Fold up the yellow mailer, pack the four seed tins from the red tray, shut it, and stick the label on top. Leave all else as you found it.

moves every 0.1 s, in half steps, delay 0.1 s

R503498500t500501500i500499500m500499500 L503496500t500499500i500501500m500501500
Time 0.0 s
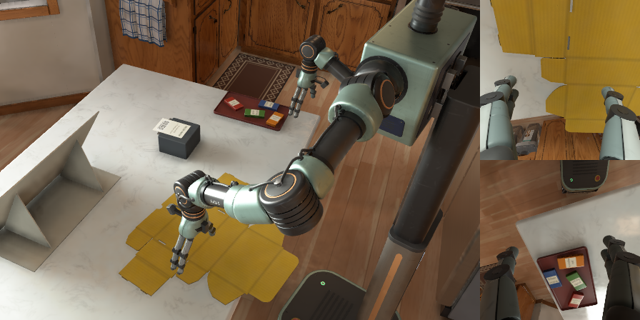C542 R572759619500600500442500418126t500425646i512574647m488574647e633726576 L482762451500600500558500582126t500575645i512426647m488426647e533663405

R497492503499502504500t500509500i500491500m500491500 L501494501t500491500i500509500m500509500
R484484507499506510500t500512500i500488500m500488500 L499490504501502501500t500488500i500512500m500512500
R479476510499508513500t500511500i500489500m500489500 L496488507501504504500t500489500i500511500m500511500
R477474511498508516500t500508499i500490499m500490499 L496488510500506503500t500491500i500511500m500511500
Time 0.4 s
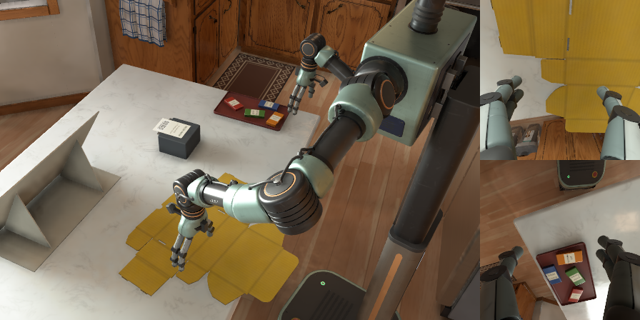C542 R569757620496600499440497420112t500435646i512564647m488564647e633726578 L481761452500600501559500581113t500566646i512436647m488436647e532663405

R477474511498508516500t500507500i500489500m500489500 L496488510501504501500t500493500i500511500m500511500
R476474510497510514500t500506500i500489500m500489500 L496486507501504501500t500494500i500511500m500511500
R477474508497510514500t500506500i500488500m500488500 L494486506500504503500t500494500i500511500m500511500
R476474510497508514500t500507500i500489500m500489500 L494486508503504503500t500494500i500511500m500511500
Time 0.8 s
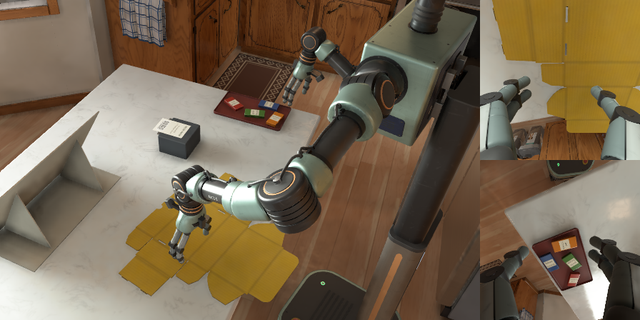C542 R564752622486599499436490424092t500443646i512552647m488552647e633725581 L480759454498600501561500579092t500557646i512448647m488448647e532662406

R477474508498508516500t500507500i500489500m500489500 L497488508503504503500t500493500i500511500m500511500
R477474508498508516500t500508500i500488500m500488500 L497486508501504501500t500492500i500511500m500511500
R477472508497508514500t500509500i500489500m500489500 L496486510500504503500t500491500i500512500m500512500
R479472510497508514500t500509500i500495500m500495500 L496486507500504503500t500491500i500512500m500512500
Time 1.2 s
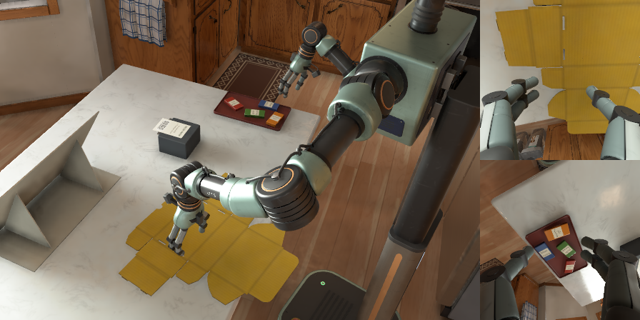C542 R558746624475597499433482428070t500451646i512538647m488538647e632725585 L478757456497600503564500577071t500549646i512461647m488461647e531661406

R477474508497508514500t500509500i500496500m500496500 L496486507503504503500t500491500i500506500m500506500
R477474508497508514500t500509500 L496486507503504503500t500491500i500506500m500506500
R477472508497508514500t500502499i500496499m500496499 L497488508501504501500t500489500
R477472508498508516500t500510498i500490498m500490498 L496486510501504501500t500499499i500502499m500502499
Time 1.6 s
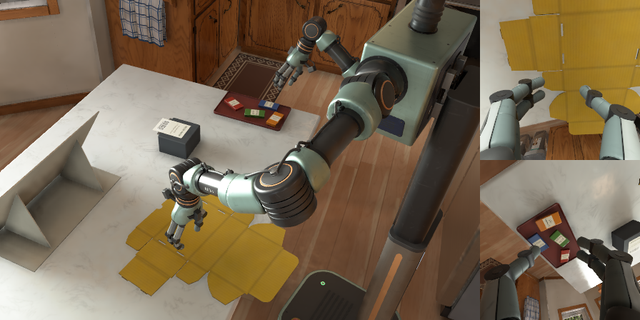C542 R552741626466594498431473433055t500462646i512534647m488534647e631724588 L476755457495600504566500575052t500538646i512469647m488469647e530659406

R477474508498508516500t500502500i500499500m500499500 L496486507500504503500t500492498i500508498m500508498
R477474508497510514500t500509499i500496499m500496499 L496486507500504503500t500495500i500501500m500501500
R477474508497510514500t500500501i500505501m500505501 L499488507501504501500t500493499i500504499m500504499
R477472508497508514500 L497486508503504503500t500487497i500507498m500507498
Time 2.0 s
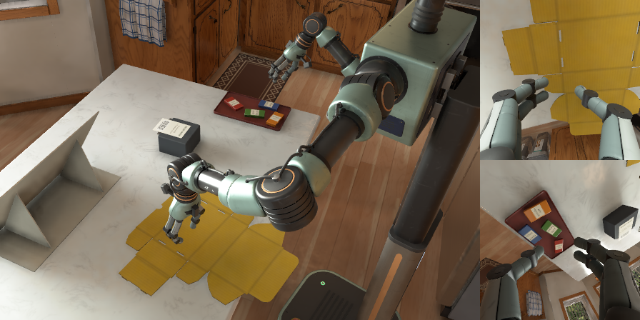C542 R546735628456590499430465438044t500468645i512529646m488529646e630723590 L475753459494600504568501573039t500531645i512474646m488474646e531662406

R477472508498508516500 L497486508503504503500t500499500i500498500m500498500
R479474510498508516500 L497486508500504503500i500496501m500496501
R479474510498508516500 L496486507500504503500
R479474510498508516500 L497486506503504503500
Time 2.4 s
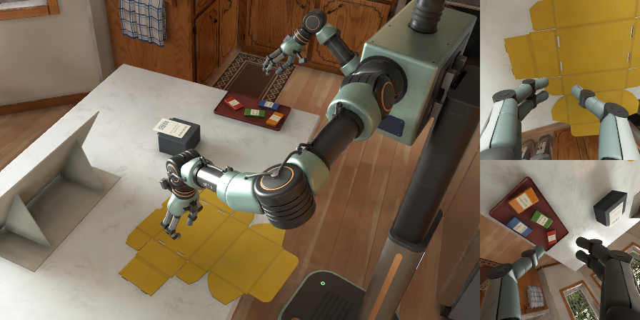C542 R541730630447585501430457443049t500466646i512533647m488533647e629722592 L473751461493600506570501571037t500528645i512474646m488474646e530661407

R480476508497508514500 L497486506503504503500
R483478508497508511500 L497486508500504503500
R487484507499506510500 L497486508501504501500
R493488504499504507500 L499486507501504501500
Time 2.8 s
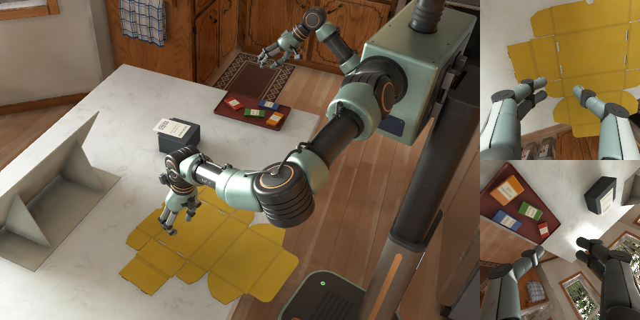C542 R536725631439579503431450448049t500466646i512533647m488533647e628721593 L471748463491599507572501569039t500529645i512472646m488472646e529660407

R497492503 L497486506500504503500
R501496501501502501500 L499488507501504501500
L500490506501504501500
L503492503
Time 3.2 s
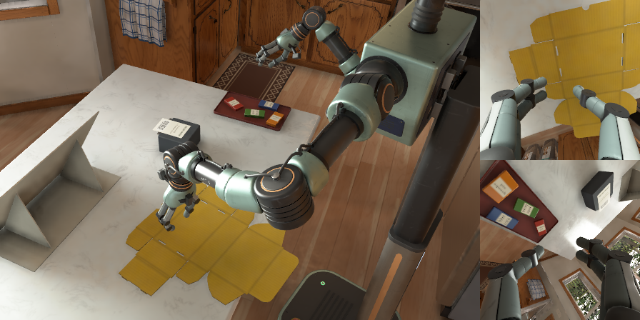C542 R535724632438578505431448449049t500466646i512533647m488533647e628721593 L470746465491599508574501567039t500529645i512472646m488472646e530662407

hold
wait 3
R504498501
hold
R507496501
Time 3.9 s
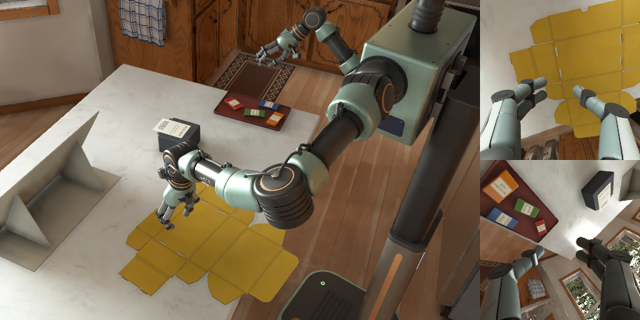C542 R535724632438578505431448449049t500466646i512533647m488533647e628721593 L470746465490599509575502567039t500529645i512472646m488472646e529661407

hold
hold
hold
L503496500 B500501500
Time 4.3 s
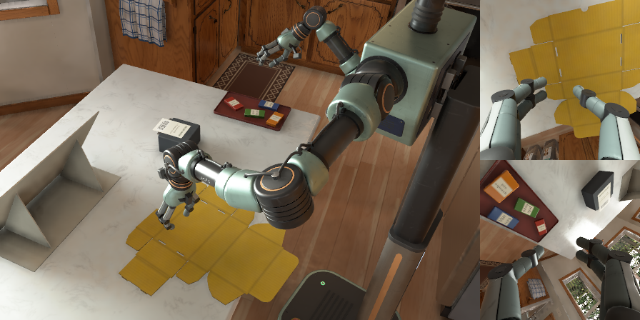C542 R535724632438578505431448449049t500466646i512533647m488533647e628721593 L470746465490599508575502567039t500529645i512472646m488472646e529661407

B499507502
B497517506
B495529509
R497496489 B494539512
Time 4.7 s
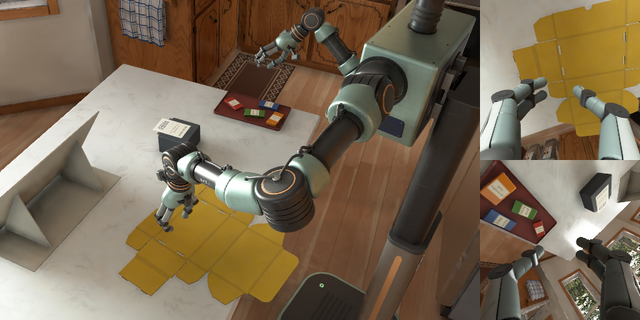C542 R533724628437578503432448448049t500466646i512533647m488533647e626721591 L469745461490599508574502567039t500529645i512472646m488472646e529662404

B492547515
B491554518
B490561519
B489565521
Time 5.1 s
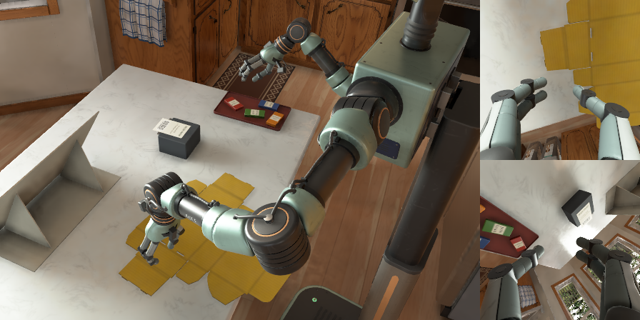C542 R515724600437578501435448444049t500466646i512533647m488533647e610721567 L461746429490599508570502571039t500529645i512472646m488472646e524662375

B488568522
B488567522
B488569522
B489564520
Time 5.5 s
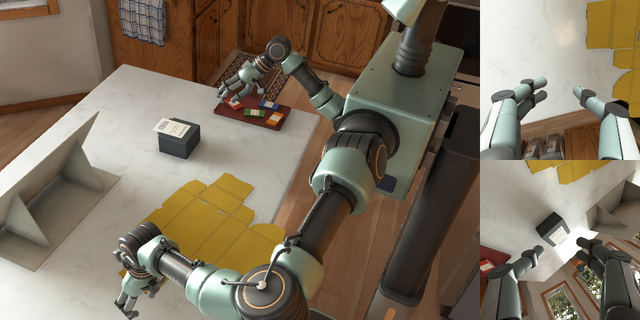C542 R499724570438578497438448441049t500466646i512533647m488533647e598721546 L455746396489599507566502575039t500529645i512472646m488472646e521662350

B490559519
B491552517
B493544514
B494536512
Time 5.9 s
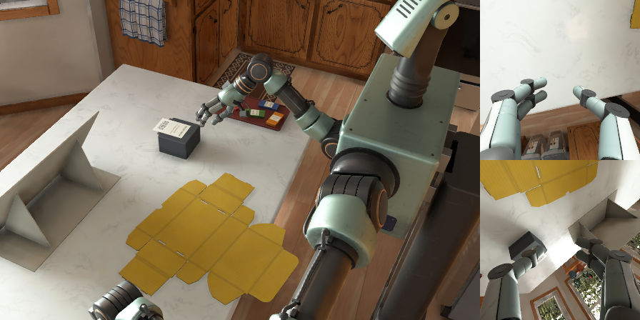C542 R486724540438578494441449437049t500466646i512533647m488533647e586721522 L450746364489599507562501578039t500529645i512472646m488472646e520662321

B496524508
B498514505
hold
hold
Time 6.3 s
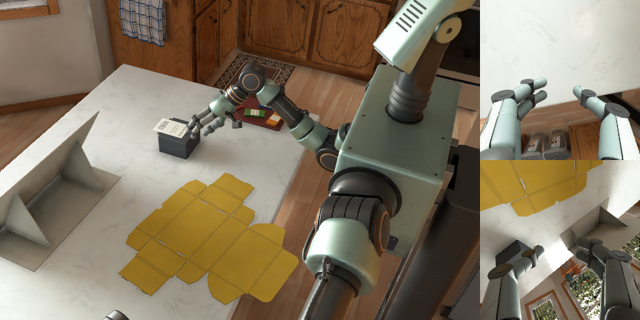C542 R481724529438578493443449436049t500466646i512533647m488533647e580721511 L450746352489599507560501580039t500529645i512472646m488472646e520662308

hold
hold
hold
hold
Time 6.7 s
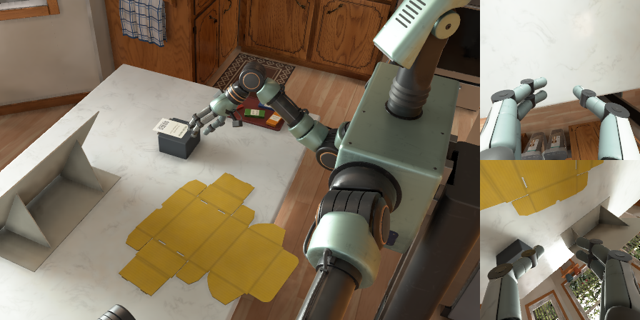C542 R481724531438578492443448437049t500466646i512533647m488533647e580721510 L450746354489599506560502580039t500529645i512472646m488472646e520662308

hold
hold
hold
hold
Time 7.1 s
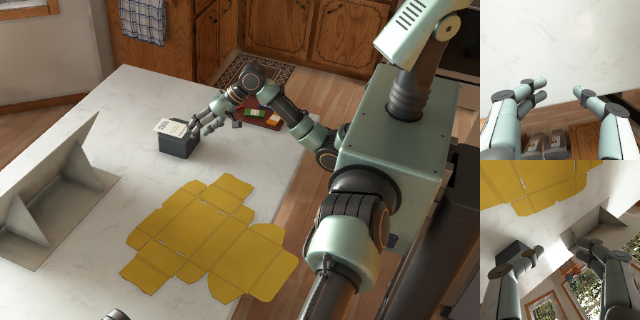C542 R481724529438578493443448436049t500466646i512533647m488533647e580721510 L450746353489599506560502580039t500529645i512472646m488472646e520662308

hold
R503504500e499506499 L504504499e500510500
R503518497e499520499 L503518497e500524500
R503534500e497534500 L504532499e500538500
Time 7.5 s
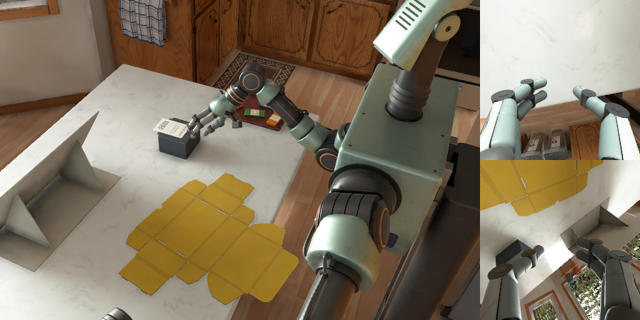C542 R481725530438578493443448436049t500466646i512533647m488533647e580722510 L450747353489599506560502580039t500529645i512472646m488472646e520663308

R501546501e500542500 L504544501e504560501
R503552503e503544497 L504552501e510582504
R504548501e503544497 L503546500e508572503
R504542501e500542500 L503540500e501552501
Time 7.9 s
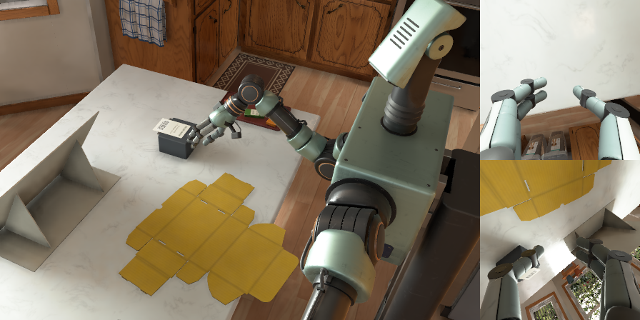C542 R481735530438578492443448436049t500466646i512533647m488533647e580730510 L450757353489599507560501580039t500529645i512472646m488472646e521674308

R503540500e497542500 L503538500e500546500
R503540500e497542500 L504538501e500544500
R501538501e497540500 L504538501e500542500
R503538503e497540500 L503538500e500544500
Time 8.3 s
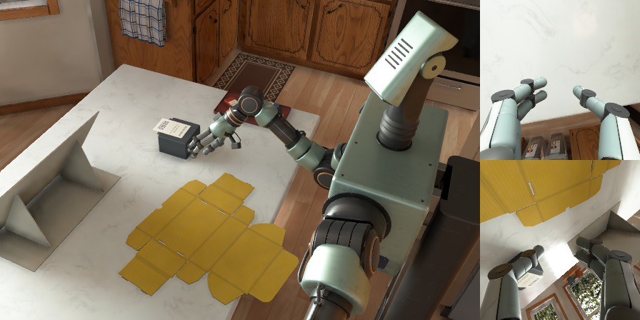C542 R481744530438578492443448436049t500466646i512533647m488533647e581739509 L450766353489599506560502580039t500529645i512472646m488472646e521684309

R504540501e499542501 L503540500e500546500
R503534500e496542501 L503532500e496530499
R503524500e491536503 L506522500e490508496
R501510501 L506508500e490498499
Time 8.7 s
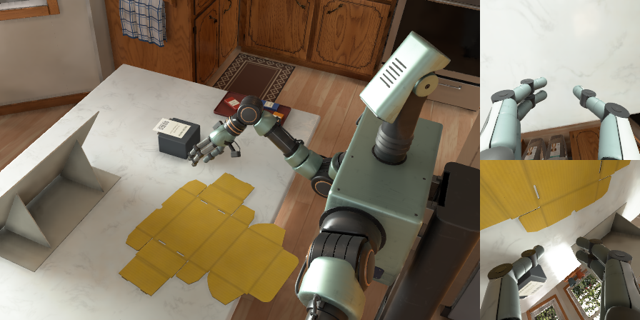C542 R481752530438578492443448436049t500466646i512533647m488533647e580748510 L450774353489599506560502580039t500529645i512472646m488472646e521692308

Le497500497
hold
hold
hold
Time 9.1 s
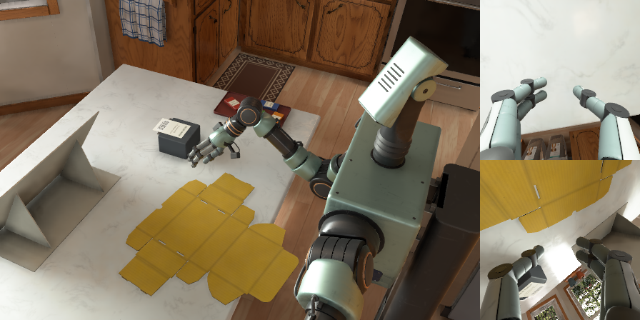C542 R481753530438578492443448436049t500466646i512533647m488533647e580750510 L450775353489599506560502580039t500529645i512472646m488472646e520691308

R507512507479514498500 L507506550514512506500
R510526516458528497500 L509514600528526509500
R515530521449534497500 L505512627534532512500
R515526518451532495500 L494502624534530514500
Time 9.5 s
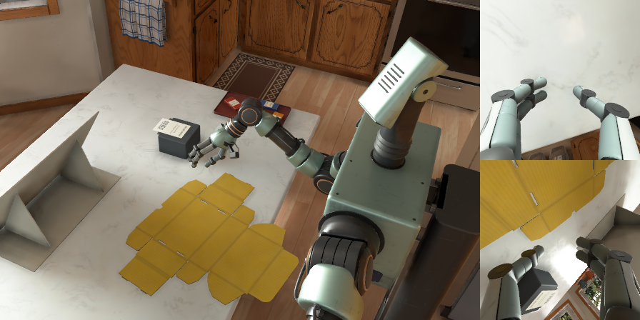C542 R482757531438577486435439455049t500466646i512533647m488533647e583750514 L451777367487597521569494572039t500529645i512472646m488472646e523702310

R515524516449532494500 L484498623534530517500
R514524511448532493500 L477496621534530517500
R515522510449532494500 L472492617532530516500
R515520510449532494500 L468492619534532517500
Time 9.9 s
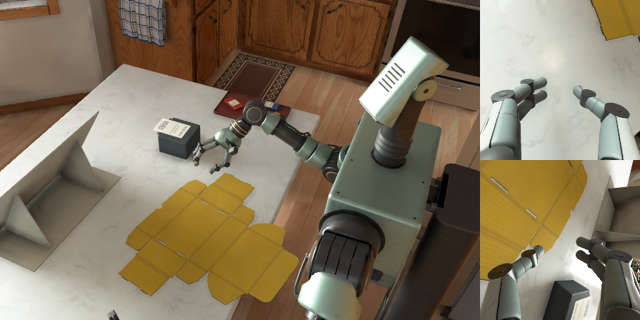C542 R485762534436572473426433496049t500466646i512533647m488533647e591748522 L446777393484587547584487552039t500529645i512472646m488472646e525727324

R517520511448532493500 L467492620532532519500
R515518510448532493500 L468494621532532519500
R515520510449532491500 L471496621532532516500
R515518510449532491500 L475500623532532516500
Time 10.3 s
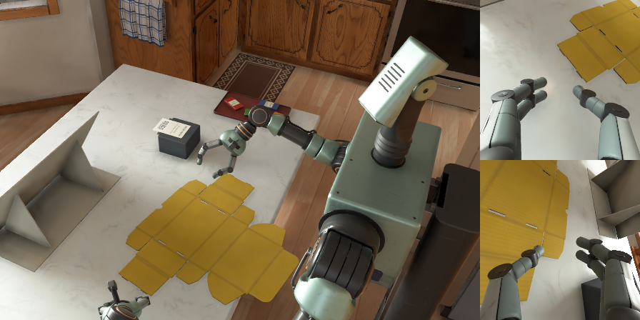C542 R488766536432563463427444539049t500466646i512533647m488533647e598746527 L439775420488571569595489527039t500529645i512472646m488472646e521741346

R515518510451532493500 L481500620532532516500
R514520509451532495500 L488502619531530514500
R515524510451532495500 L496502605530526513500
R517524511452532494500 L504504589525522511500
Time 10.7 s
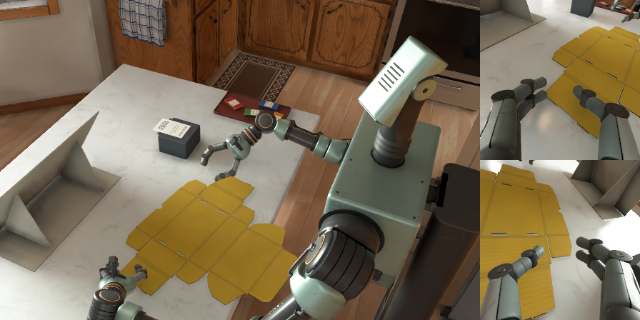C542 R490770538425552458438468571049t500466646i512533647m488533647e605745529 L436775446500552585600495503039t500529645i512472646m488472646e513745369

R515524510458530494500 L505504565518516507500
R514522509462526496500 L504502544513510504500
R511516506473520498500 L503500520506504503500
R507510504484512498500
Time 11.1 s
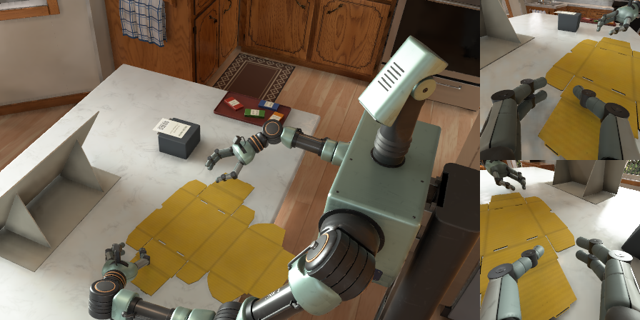C542 R493775541419542460454495588049t500466646i512533647m488533647e611745528 L437776459508541591600500492039t500529645i512472646m488472646e508742382

R506504500492506500500 L501498499501500501500
R503500497497502500500 L500498497
R501500499
hold
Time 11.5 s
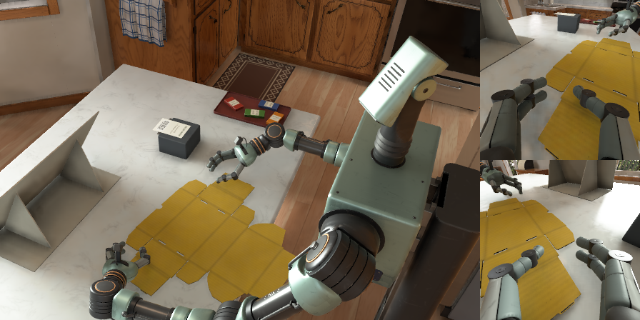C542 R493777541417541461458500591049t500466646i512533647m488533647e613745528 L437776459508540591600501492039t500529645i512472646m488472646e508742382

L503498497
hold
R501496496
R500496494
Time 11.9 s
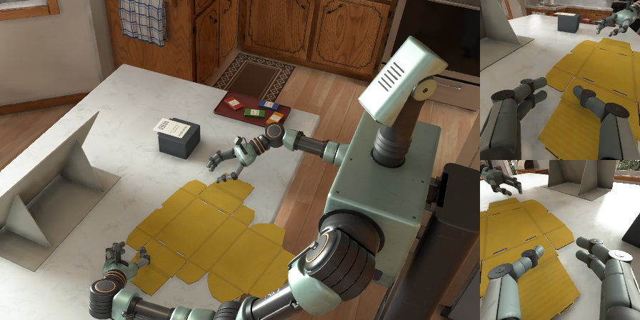C542 R493777541417541461457500590049t500466646i512533647m488533647e613746528 L437776459507540591600500492039t500529645i512472646m488472646e508742382

hold
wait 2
R501500499 L501500499
R501504499 L501504499
R503508497 L501508499
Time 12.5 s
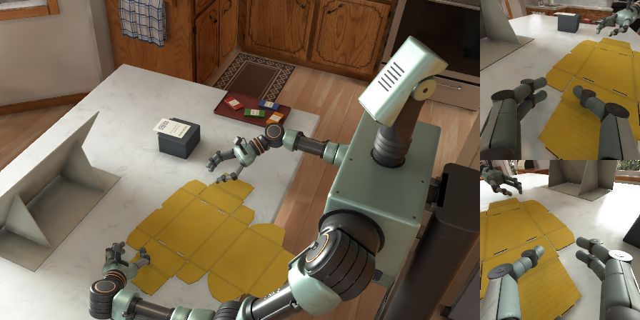C542 R493777541417541461457500590049t500466646i512533647m488533647e612746527 L437776459507541591600500492039t500529645i512472646m488472646e508742382

R503510497 L503510497
R503510497 L503510497
R501510499 L503510497
R501510499 L503510497
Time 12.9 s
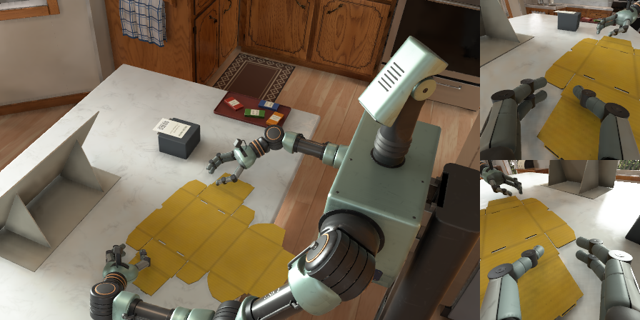C542 R493779540417541461457500590049t500466646i512533647m488533647e612746527 L437779459508540591600500492039t500529645i512472646m488472646e508742382

R503510497 L503510497
R503510497 L501508499
R503510497 L501508499
R501508499 L501510499
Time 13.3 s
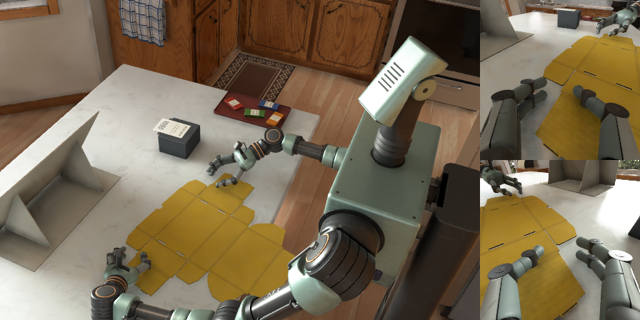C542 R493781540417541461457500590049t500466646i512533647m488533647e611747526 L437781459508540591600500492039t500529645i512472646m488472646e507742383

R501498499 L501498499
hold
hold
hold
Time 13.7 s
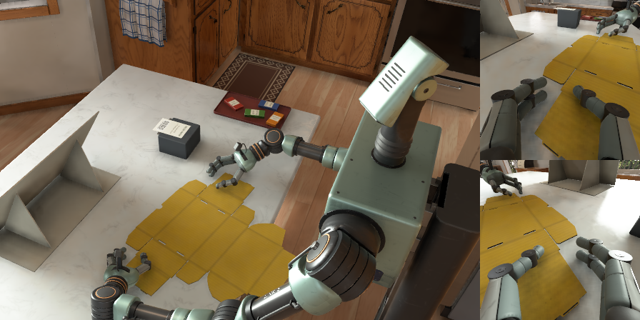C542 R493782540417541461457500590049t500466646i512533647m488533647e611747525 L437782459507540591600500492039t500529645i512472646m488472646e507742383

hold
hold
L503498497
R509500494 L509500492
R517500489 L518500485499498499500
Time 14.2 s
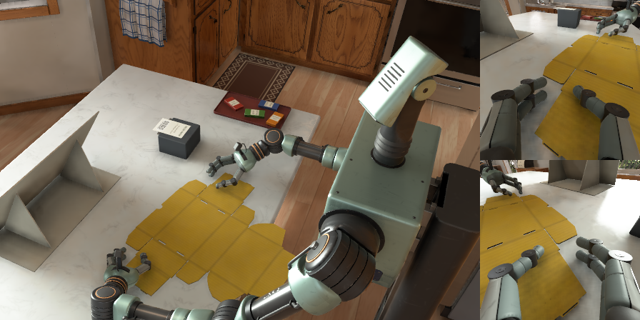C542 R493782540417541461457500590049t500466646i512533647m488533647e611747525 L437782458507540591600500492039t500529645i512472646m488472646e507742383

R521500485500496500500 L526500478499496499500
R518500485500494500500 L534500472500494500500
R514500483500490500500 L543500466500492500500m500501500
R513500482499488499500 L550500459501488499500
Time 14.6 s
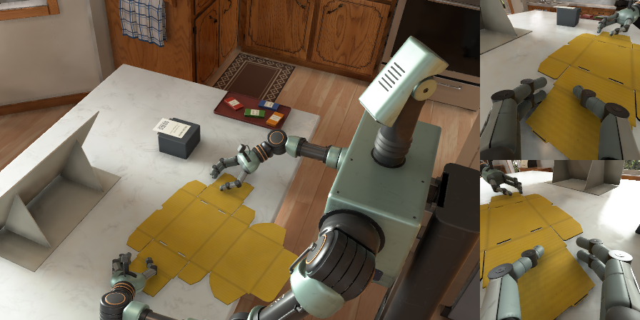C542 R497782537418540459455499589050t500466646i512533647m488534647e614747525 L442782454504541591600500495040t500529645i512472646m488471647e514746378

R513500482499486499500m500498500 L557502452501486499500
R513500479499484499500 L565500450501484499500m500502500
R513500476500484500500m500496500 L568500450500484500500
R513500476500484500500m500496499 L564500454500486500500
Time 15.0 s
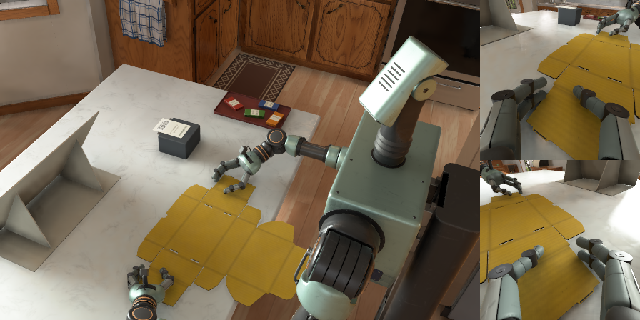C542 R499782533423540450446500584051t500466646i512533647m488535647e614747526 L454782444495541591600500506040t500529645i512472646m488471647e529751364

R510500479499486499500m500495499 L554500461501488499500m500503500
R509500483499490499500 L541500471501490499500
R506500489499494499500 L527500482501494499500
R503498494500496500500 L517498489500496500500
